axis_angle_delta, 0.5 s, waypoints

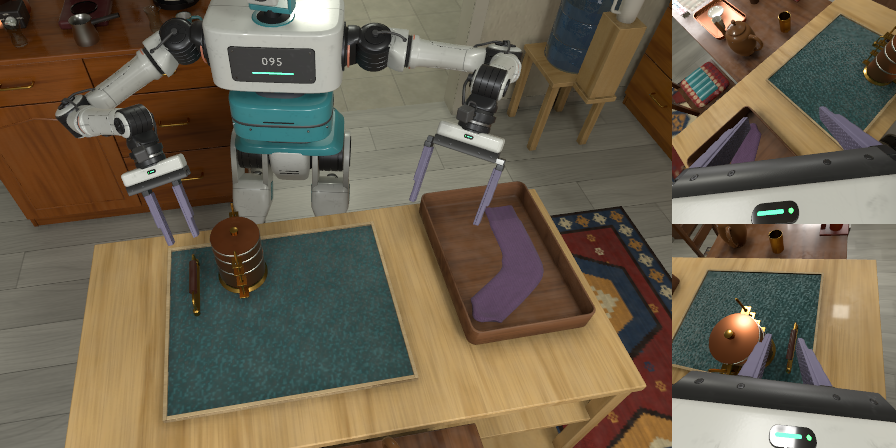R 523 -168 173, 52 34 -78, 28 -93 -22, 46. L 491 395 262, 53 -24 -82, -42 -91 0, 128. Base. Camera 1241 199 1086, -64 -3 -77, -5 100 0

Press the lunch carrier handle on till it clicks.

right position: 1.3 -0.7 -7.5; rotation: 0.80 0.39 -0.45 8.3
left position: 0.0 0.0 0.0; rotation: 0.82 0.31 0.48 0.1
base: 0.0 0.0 0.0
